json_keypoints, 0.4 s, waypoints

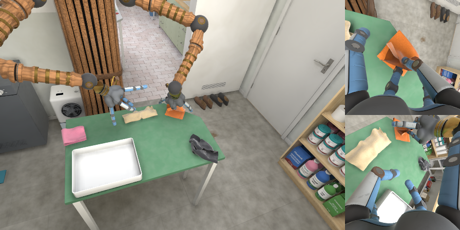R 525 149 1062, 7 71 -70, 98 9 19, 28, tips 0 -24 179, 144 0 160, 0 24 179, -146 0 158. L 443 473 915, -36 25 -90, -74 52 43, 0, tips 0 10 182, 115 0 177, 0 -9 183, -116 0 177. Base. Camera 1378 15 1860, -64 30 -70, 34 94 9
{"right": {"points": [517.0, 64.1, 1145.8, 501.6, 146.8, 1057.0, 548.5, 151.4, 1066.0], "thumb": [0.0, -23.7, 178.9], "index": [143.8, 0.0, 159.6], "middle": [0.0, 23.8, 178.8], "ring": [-145.9, 0.1, 157.6]}, "left": {"points": [485.6, 443.4, 1023.4, 435.4, 478.4, 919.7, 450.2, 468.1, 911.0], "thumb": [0.0, 9.9, 181.9], "index": [115.4, 0.2, 176.6], "middle": [0.3, -8.6, 183.1], "ring": [-115.8, -0.3, 176.9]}, "base": [0.0, 0.0, 0.000]}

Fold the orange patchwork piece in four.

{"right": {"points": [516.6, 64.6, 1145.9, 500.9, 147.3, 1057.1, 548.2, 151.9, 1066.2], "index": [147.0, 0.0, 156.5], "middle": [0.0, 23.9, 179.2], "ring": [-145.5, 0.1, 157.8]}, "left": {"points": [506.8, 427.7, 994.9, 447.3, 470.0, 899.1, 461.3, 460.4, 888.2], "thumb": [0.0, -12.3, 168.5], "index": [115.5, 0.2, 176.5], "middle": [0.4, 23.4, 164.4], "ring": [-115.4, -0.3, 177.1]}}
